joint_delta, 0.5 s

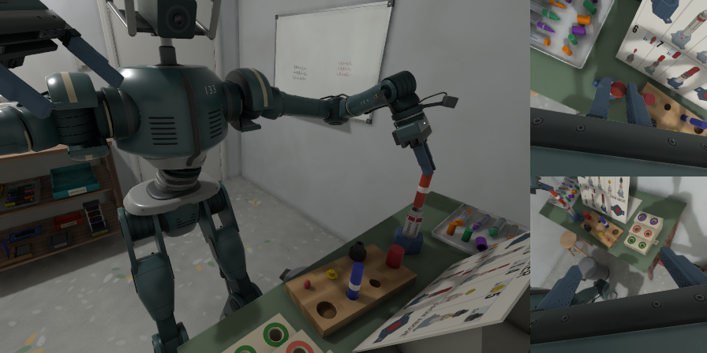R joints 82 68 -22 126 -65 92 27, 335 -211 449, 47 57 -68, 68 -72 -13, 110. L joints 51 73 -32 107 -115 88 39, 500 441 245, 51 13 -85, 26 -96 1, 21. Torso joints 384. Base. Camera 738 -234 496, -72 55 -43, 60 80 2

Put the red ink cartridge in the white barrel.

L497506501495501497497496
